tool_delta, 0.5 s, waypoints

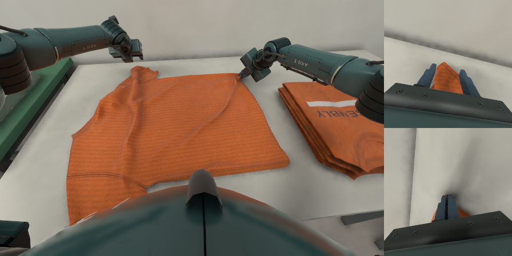R 221 380 625, -19 77 61, 60 58 -55, 4. L -254 330 679, -8 69 72, 99 -2 12, 56. Base. Head 3 50. Camera 1200, 0 77 64, 100 0 0

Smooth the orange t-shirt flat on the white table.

R500500500500500500497 L474468427500476500504 B500500500 E500499
